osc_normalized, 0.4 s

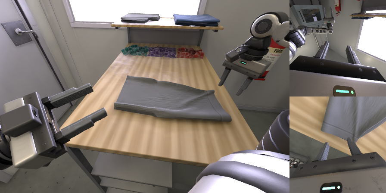R 238 -532 918, 3 2 -100, 100 1 3, 58. L 314 -63 1029, 2 -99 10, 96 5 29, 56. Base. Head -34 40. Camera 110 -48 1190, 63 -43 -64, -56 -83 0

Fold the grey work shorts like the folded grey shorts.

[0.041, -0.018, -0.081, 0.006, -0.018, 0.430, -0.06, 0.000, 0.000, 0.000, 0.000, 0.000, 0.000, -0.02, 0.000, 0.000, 0.000, 0.000, 0.000]
